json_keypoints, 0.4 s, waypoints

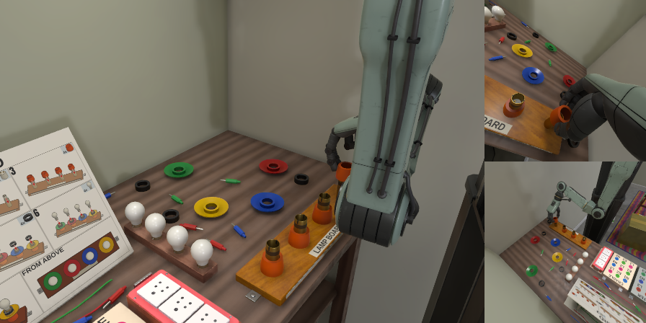R 132 -397 965, 0 0 -100, 90 -44 0, 37, tips 19 26 149, 31 82 150, 8 83 150, -13 52 68. Base. Camera 104 496 1447, 28 -83 -48, -95 -33 1
{"arm": {"points": [132.5, -397.4, 1085.1, 107.1, -384.7, 965.2, 157.7, -409.8, 965.1], "thumb": [19.4, 26.5, 148.6], "index": [30.9, 81.6, 150.1], "middle": [7.9, 82.6, 149.9], "ring": [-13.3, 51.6, 67.9]}, "base": [0.0, 0.0, 0.000]}

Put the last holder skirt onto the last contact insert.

{"arm": {"points": [132.6, -397.9, 1077.5, 113.8, -388.5, 957.5, 151.2, -407.1, 957.5], "thumb": [21.2, 42.1, 145.7], "index": [29.7, 72.8, 148.1], "middle": [7.7, 76.0, 147.9], "ring": [-13.3, 51.7, 67.9]}, "base": [0.1, 0.0, 0.000]}
